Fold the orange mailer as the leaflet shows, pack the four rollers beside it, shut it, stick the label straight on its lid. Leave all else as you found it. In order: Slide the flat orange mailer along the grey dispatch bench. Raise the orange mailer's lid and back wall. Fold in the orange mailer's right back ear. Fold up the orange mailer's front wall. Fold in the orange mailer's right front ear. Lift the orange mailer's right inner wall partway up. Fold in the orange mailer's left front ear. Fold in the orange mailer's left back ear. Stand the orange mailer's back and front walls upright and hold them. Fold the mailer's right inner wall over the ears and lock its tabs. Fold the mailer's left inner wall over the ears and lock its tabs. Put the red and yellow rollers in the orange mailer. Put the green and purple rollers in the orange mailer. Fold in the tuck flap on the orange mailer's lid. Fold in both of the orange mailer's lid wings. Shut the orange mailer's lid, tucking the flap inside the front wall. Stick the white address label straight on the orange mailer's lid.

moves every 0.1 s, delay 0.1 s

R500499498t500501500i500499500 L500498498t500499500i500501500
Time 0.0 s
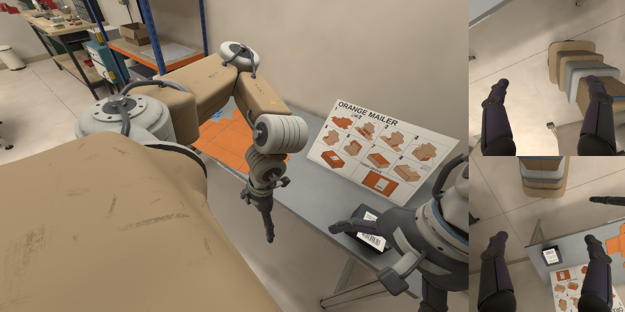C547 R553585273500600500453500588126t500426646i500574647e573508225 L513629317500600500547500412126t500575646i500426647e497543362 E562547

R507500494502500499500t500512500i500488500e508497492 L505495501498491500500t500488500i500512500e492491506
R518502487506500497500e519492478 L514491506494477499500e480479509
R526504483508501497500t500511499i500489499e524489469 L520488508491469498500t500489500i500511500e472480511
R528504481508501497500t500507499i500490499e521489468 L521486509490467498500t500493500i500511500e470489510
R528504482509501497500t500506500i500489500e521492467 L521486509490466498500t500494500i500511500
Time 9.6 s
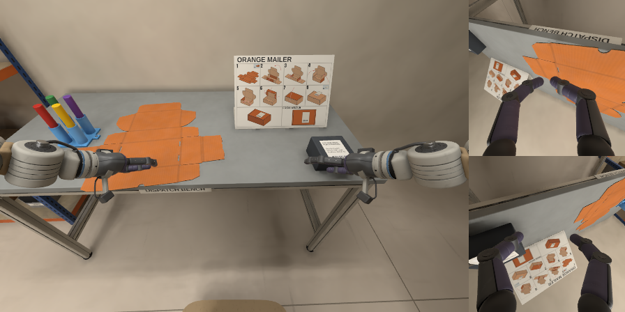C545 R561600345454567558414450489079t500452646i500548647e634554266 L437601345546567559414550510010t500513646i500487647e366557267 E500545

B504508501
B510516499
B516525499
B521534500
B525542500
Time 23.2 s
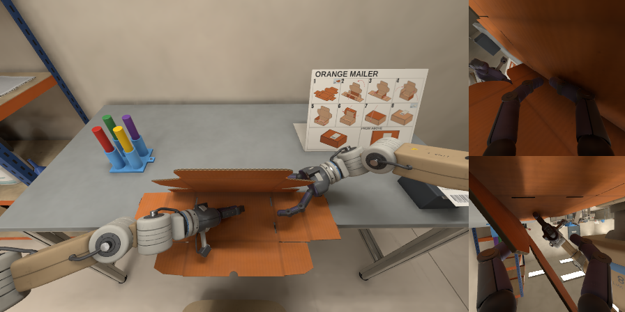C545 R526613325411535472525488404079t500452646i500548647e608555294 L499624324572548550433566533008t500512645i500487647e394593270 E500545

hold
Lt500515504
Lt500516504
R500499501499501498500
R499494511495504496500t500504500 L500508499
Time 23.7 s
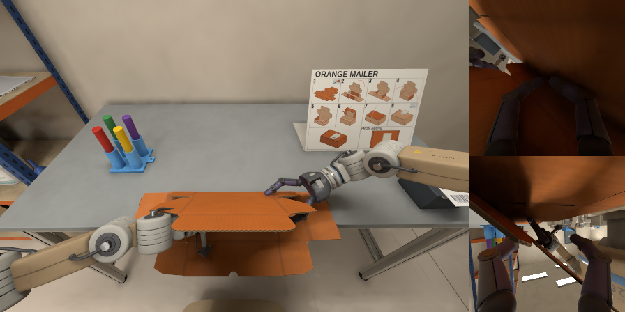C545 R526615322412539472527491404078t500453646i500548647e610554293 L499623324572548550433567533009t500512645i500487647e394593270 E500545

R498489522490507493500 Lt500516504
R497489527489509491500 Lt500517504
R496494524490509489500t500499500
R495499522491508488500
R495505519491507488500t500498500
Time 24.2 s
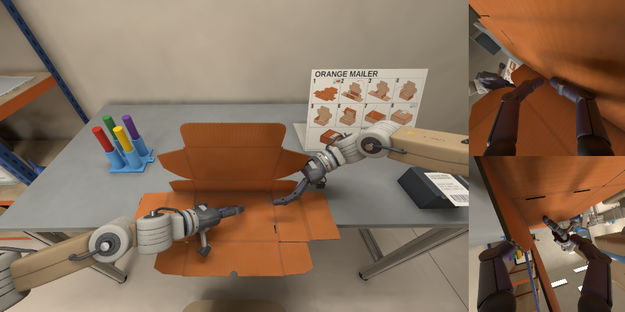C545 R525611333415548476511472405075t500456646i500548647e604551297 L499623324572548550433567533009t500513645i500487647e394593270 E500545

R500510516494505491500t500498500 Lt500517505
R509512511497503494500t500498500
R525509504499502496500t500498500 Lt500518505
R537505498500501497500t500498500
R534501493
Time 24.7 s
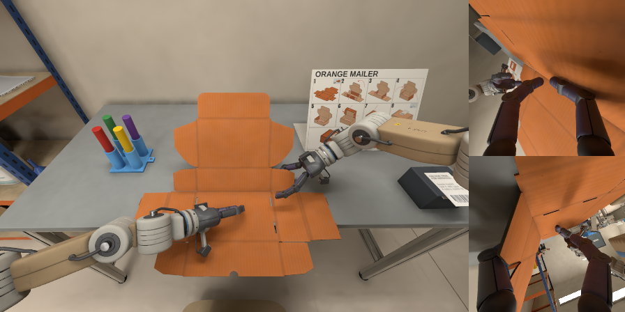C545 R532617340421557478500463407078t500453646i500548647e597549301 L500623324572547550434567533009t500513646i500487647e394593270 E500545

R524498490499501499500
R509492482497501499500
R498486474496500499500
R490484472497501499500e522491487 Lt500518504
R485486474497501500500t500503500
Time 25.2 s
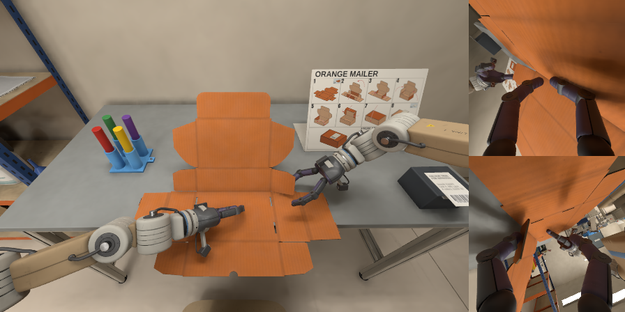C545 R539614331422558477498460408082t500449646i500548647e608546296 L499623324573547550434567533009t500513646i500487647e394593270 E500545

R479488482496501501500
R473490490496502501500t500504500
R469493499496503501500
R470497506496504502500t500503500
R472500510497504503500t500502500
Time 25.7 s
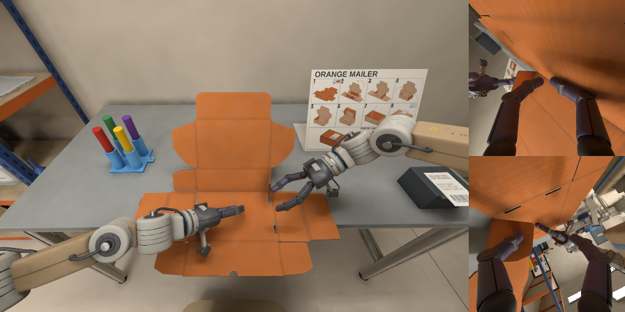C545 R526609325420555477494453412079t500453646i500548647e610546294 L499623324572547550433567533010t500513645i500487647e394593270 E500545

R475502512498505503500
R479507516498505503500
R484512518498504503500t500499500
R491508512
R497502504t500498500 Lt500517504
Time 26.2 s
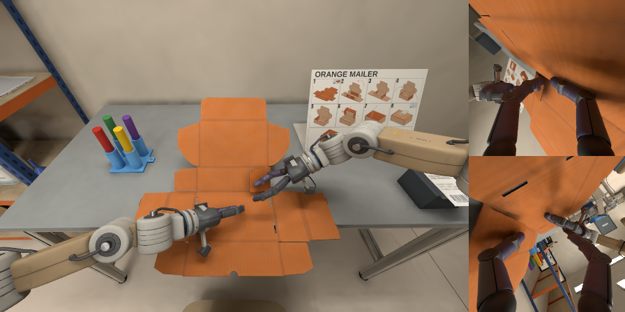C545 R514613333416550480490449415077t500454646i500548647e601553299 L499623324572547550434567533010t500513645i500487647e394593270 E500545

Rt500498500
Rt500497500
hold
Rt500497500
R500499500
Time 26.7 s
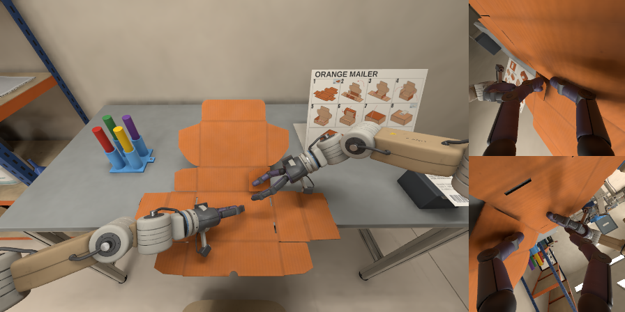C545 R514613334416550481490449415078t500453646i500548647e599553299 L499623324572547550433567533010t500513645i500487647e394593270 E500545

R501500501
Rt500498500
hold
R500499499 Lt500516505
Rt500498500
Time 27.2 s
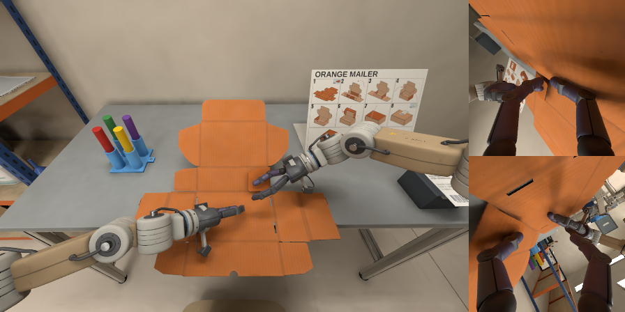C545 R514613334416550481490449415079t500452646i500548647e599553300 L499623324572547550433567533010t500513645i500487647e394593270 E500545

R505498496500501500500 L500508499498500500500
R514495491499503499500 L501508500495501501500
R522493487498504499500t500499500 L502507501492501501500
R527493485497504500500 L502507501492501502500
R530493482496506500500 L502507500492501503500t500518504
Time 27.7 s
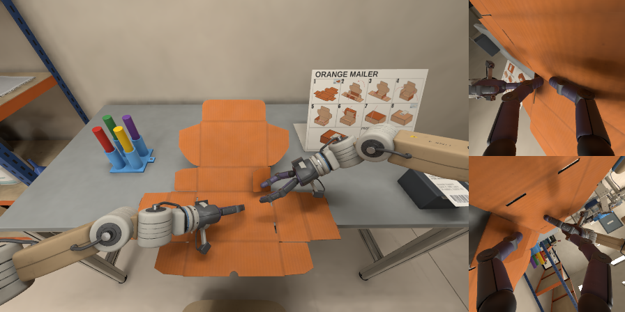C545 R521611330415551484485448416081t500451646i500548647e607553295 L500624325572552546433568528008t500512645i500487647e395592273 E500545

R532491479495509500500t500501500 L502506500492501503500
R532491477494510500500 L502506500492501503500
R527492478494510501500 L502506500492501503500t500519505
R522493478493511502500t500501500 L501506501492501504500
R516494478492511502500 L501506500492501504500
